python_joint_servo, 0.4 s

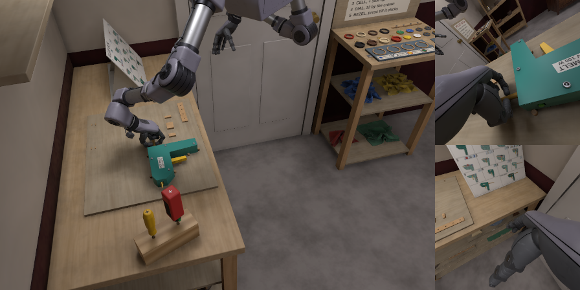R joints -29 1 136 -157 91 -165, 222 -64 1049, -37 44 -82, 92 6 -39, 96, tips 15 -12 123, 26 105 124, 5 106 125, -16 106 122, -40 102 103. L joints -25 52 86 87 -81 -125, 167 499 884, -1 1 -100, 35 94 0, 0, tips 15 -40 107, 22 -61 109, 5 -44 66, -12 -41 59, -27 -39 53. Torso joints 730. Base. Camera -706 1142 1846, 47 -57 -68, -79 -61 -4
right.servo_j([-0.503, 0.023, 2.380, -2.733, 1.585, -2.882])
right.gripper.move(0.096)
right.move_thumb(0.015, -0.012, 0.123)
right.move_index(0.026, 0.105, 0.124)
right.move_middle(0.005, 0.106, 0.125)
right.move_ring(-0.016, 0.106, 0.122)
right.move_little(-0.040, 0.102, 0.103)
left.servo_j([-0.442, 0.916, 1.493, 1.525, -1.422, -2.182])
left.gripper.move(0.000)
left.move_thumb(0.015, -0.040, 0.107)
left.move_index(0.022, -0.061, 0.109)
left.move_middle(0.005, -0.044, 0.066)
left.move_ring(-0.012, -0.041, 0.059)
left.move_little(-0.027, -0.039, 0.053)
torso.move(0.730)
base.move(0.000, 0.000, 0.000)

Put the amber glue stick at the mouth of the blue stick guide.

right.servo_j([-0.504, 0.022, 2.380, -2.734, 1.585, -2.883])
left.servo_j([-0.459, 0.928, 1.490, 1.539, -1.409, -2.196])
left.move_thumb(0.016, -0.042, 0.106)
left.move_index(0.022, -0.059, 0.108)
left.move_ring(-0.011, -0.041, 0.059)
